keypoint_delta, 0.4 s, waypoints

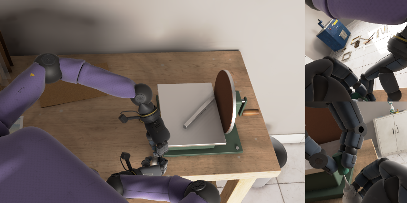R 66 1077 580, 14 57 81, 99 0 -17, 15, tips 18 21 105, 26 52 107, 7 52 107. L 64 1003 581, 4 100 -4, -64 5 77, 3, tips 17 -30 105, 26 -48 106, 7 -48 106. Camera 1104, 4 79 61, 100 -5 0

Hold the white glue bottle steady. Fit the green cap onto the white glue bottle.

R500500500515500498486500503t500513497i500491496m500496498 L500510502503500497497500504t501487496i500509496m500505498
